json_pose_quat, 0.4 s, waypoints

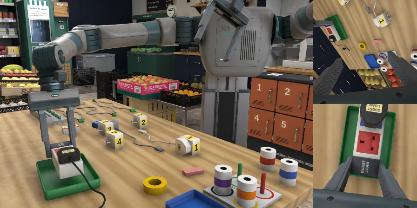R 685 -579 56, 26 17 -95, 53 -85 -1, 55. L 515 -157 330, 46 -38 -80, -27 80 -53, 105. Camera 1394 -271 364, -97 -6 -23, -6 100 0
{"right": {"position": [0.685, -0.579, 0.056], "rotation": [0.045, -0.950, -0.270, -0.148], "gripper": 0.055}, "left": {"position": [0.515, -0.157, 0.330], "rotation": [0.195, -0.196, 0.929, -0.247], "gripper": 0.105}}

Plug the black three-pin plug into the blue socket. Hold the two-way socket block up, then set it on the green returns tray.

{"right": {"position": [0.685, -0.580, 0.027], "rotation": [0.046, -0.950, -0.270, -0.150], "gripper": 0.045}}
